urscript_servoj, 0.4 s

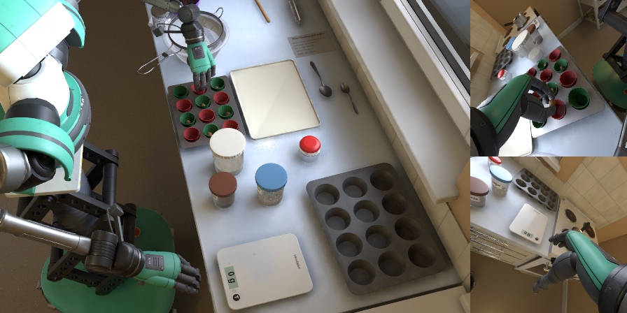R joints 27 146 -54 136 -44 13 163, 298 -435 193, 0 0 -100, 100 0 0, 96, tips 15 -12 123, 21 106 124, 4 106 125, -13 107 122, -28 104 102. L joints 39 76 -51 107 107 -60 -62, 397 267 60, 1 0 -100, -20 98 0, 10, tips 15 -33 124, 24 -59 125, 6 -57 125, -10 -41 62, -21 -40 56. Torso joints 351. Base. Camera 421 -931 1338, 4 58 -82, 99 -10 -2
servoj([0.4773, 2.5529, -0.9453, 2.3788, -0.7720, 0.2256, 2.8460]) # right
rq_move(0) # right
set_thumb([0.015, -0.012, 0.123]) # right
set_index([0.021, 0.106, 0.124]) # right
set_middle([0.004, 0.106, 0.125]) # right
set_ring([-0.013, 0.107, 0.122]) # right
set_little([-0.028, 0.104, 0.102]) # right
servoj([0.6824, 1.3239, -0.8837, 1.8694, 1.8760, -1.0481, -1.0757]) # left
rq_move(229) # left
set_thumb([0.015, -0.033, 0.124]) # left
set_index([0.024, -0.059, 0.125]) # left
set_middle([0.006, -0.057, 0.125]) # left
set_ring([-0.010, -0.041, 0.062]) # left
set_little([-0.021, -0.040, 0.056]) # left
set_torso([0.351])
set_base([0.000, 0.000, 0.0000])

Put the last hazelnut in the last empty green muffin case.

servoj([0.4727, 2.5527, -0.9420, 2.3779, -0.7721, 0.2236, 2.8482]) # right
servoj([0.5772, 1.5205, -0.8881, 2.0419, 1.9796, -0.9262, -1.1425]) # left
rq_move(255) # left
set_thumb([0.016, -0.036, 0.123]) # left
set_index([0.024, -0.056, 0.125]) # left
set_middle([0.006, -0.055, 0.125]) # left
set_base([0.000, 0.000, -0.0003])
